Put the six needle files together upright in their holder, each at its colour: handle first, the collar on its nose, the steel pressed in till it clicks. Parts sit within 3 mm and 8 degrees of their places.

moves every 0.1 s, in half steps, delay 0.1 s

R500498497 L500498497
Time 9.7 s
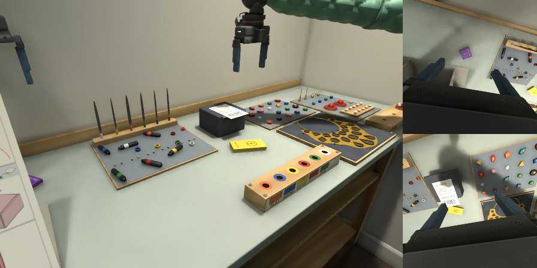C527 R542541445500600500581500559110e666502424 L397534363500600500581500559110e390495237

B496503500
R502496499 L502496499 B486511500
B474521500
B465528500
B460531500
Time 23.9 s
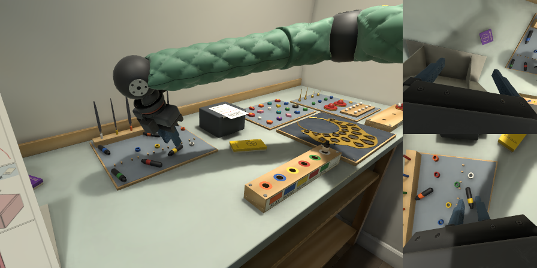C527 R482579388526589539584499446026e591512395 L395534331500600500581500558110e389495206

hold
hold
hold
R502498499
R504500499
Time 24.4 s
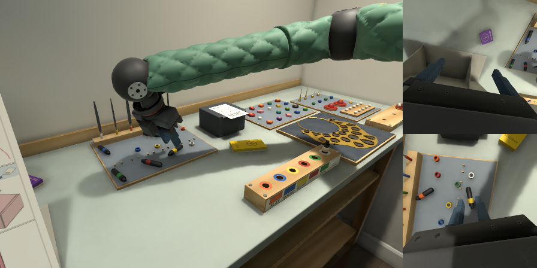C527 R482579388526588539584500445026e590510395 L395534331500600500581500559110e389495206

R506500501
hold
hold
hold
R502510499
R500524497500498500500
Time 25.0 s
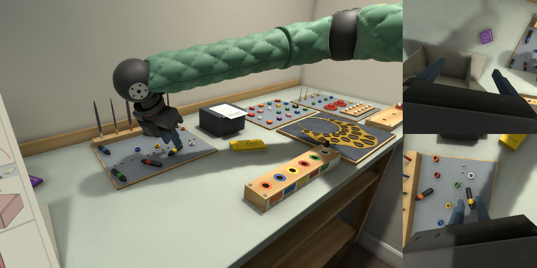C527 R483580388526588539584500445026e590511395 L396534331500600500581500559110e389495206

R502528499
R502520499
R502512499
R502506499
hold
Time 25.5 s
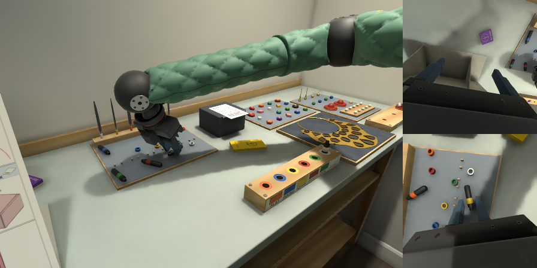C527 R482586388526588540584500446026e590514395 L396534331500600500581500559110e389495206

hold
R502498499500500500482
hold
hold
R504496499
R504494499498498501500
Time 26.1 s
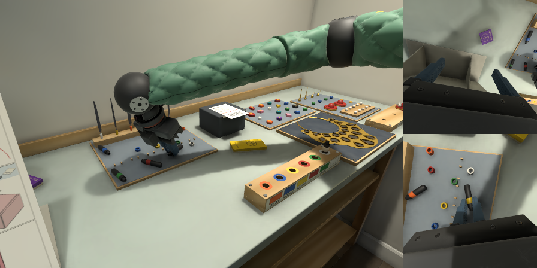C527 R482586388526588540584499446013e589514394 L395534331500600500581500559110e389495206

R508484497492496499500
R514476492483494493500e501490502
R525474487473490490500
R537476483467488489500
R549478480466488490500e527480507
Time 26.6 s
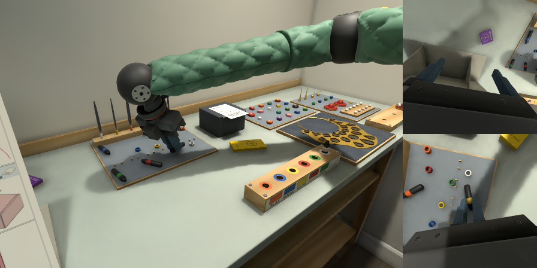C527 R485583387528591530587490451013e592512395 L396534331500600500581500559110e389495206

R555482478464488491500e530474508
R559480475463486492500e537486508
R563484475463486492500
R561482476464488494500
R563482475464488494500e545500505
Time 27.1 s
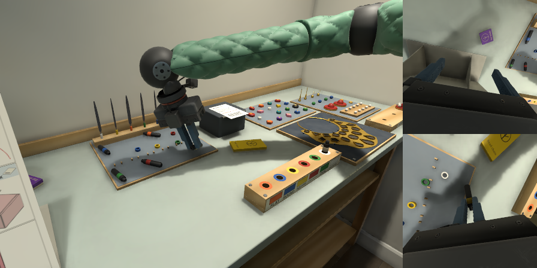C527 R499578380533594503590469469013e605508398 L396534331500600500581500559110e389495206

R565482474463486497500e548482505
R565482474463486500500e547490504
R566484472463488500500
R566486472464488501500
R567484474462488502500
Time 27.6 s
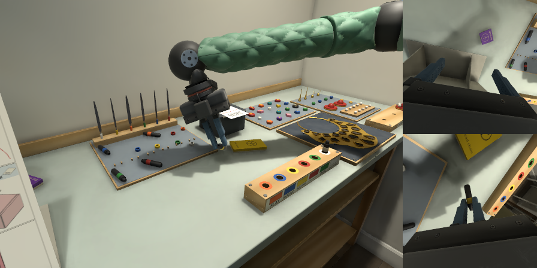C527 R516574373536590476592461493013e621507399 L396534331500600500581500559110e389495206

R567484474461488503500
R566486475463490504500
R565486474463490507500
R563488475463492507500
R561488476464492508500
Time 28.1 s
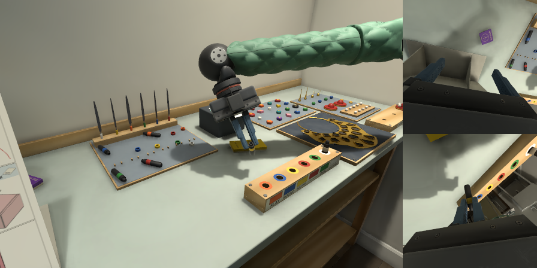C527 R533571366537579451593467516013e639513398 L396534331500600500581500559110e389495206

R561488476463492510500
R558490478461492511500e545520487
R554492479462494512500
R547494479463494514500
R537500483465496513500
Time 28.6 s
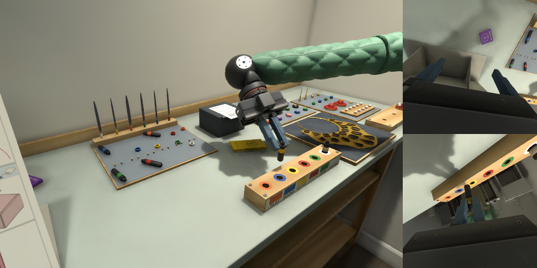C527 R549568360534561429594484531013e656518394 L396534331500600500581500559110e389495206

R525502487468496513500
R514502492479498508500
hold
R500498497500500500500
hold
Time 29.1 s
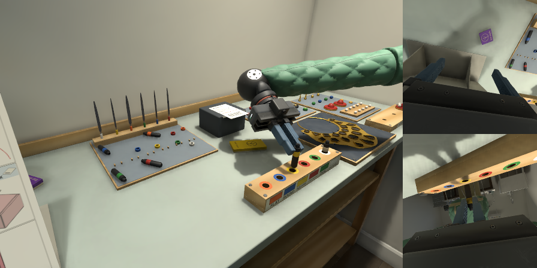C527 R554569358531546417594500535013e662523391 L396534332500600500581500559110e389495206

hold
hold
R502504499
R502510499
R500514497
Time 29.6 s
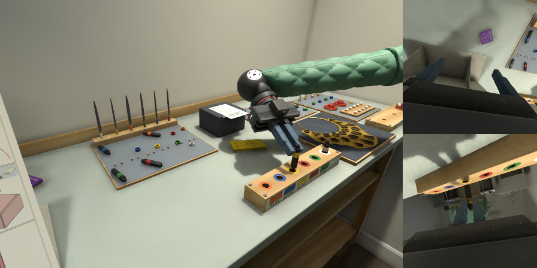C527 R554570358531547417594500535013e662523391 L396534331500600500581500559110e389495206

R500514497
R502514499
R502516499
R502518499
R502518499
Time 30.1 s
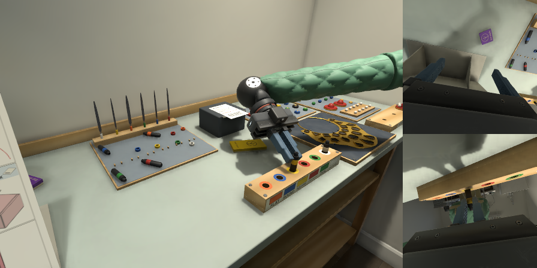C527 R554575358531547417594500535013e661525391 L396534331500600500581500559110e389495206

R502514499
R500508497
hold
R502500499
hold
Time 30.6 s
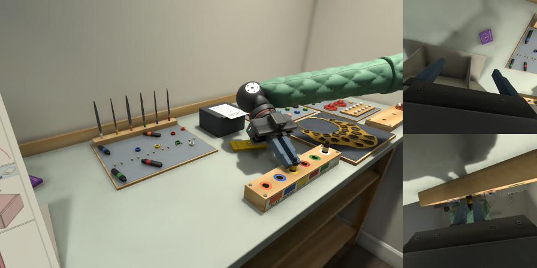C527 R554578358531547417594500535013e661526391 L396534331500600500581500559110e389495206

hold
R502498499502500499513
hold
hold
hold
R500494500501500502500
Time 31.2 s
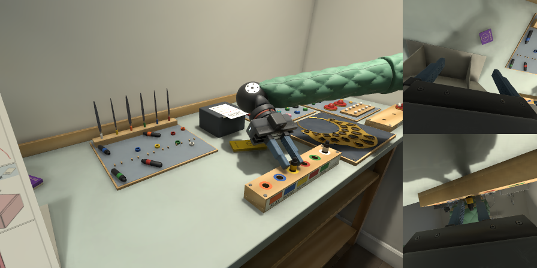C527 R554578358531547418594499535026e661526391 L396534331500600500581500559110e389495206

R495484503505500507500
R484476509511500512500
R463480517518500519500
R441488520525500524500e463486514
R426492523527500527500
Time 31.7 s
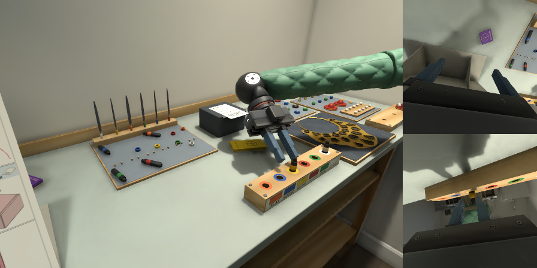C527 R550575360527556422593505535026e660524391 L396534331500600500581500559110e389495206

R416494523527498527500
R409496523529498526500
R404498524529498526500
R401500524530498525500
R399500523530496525500e420496513
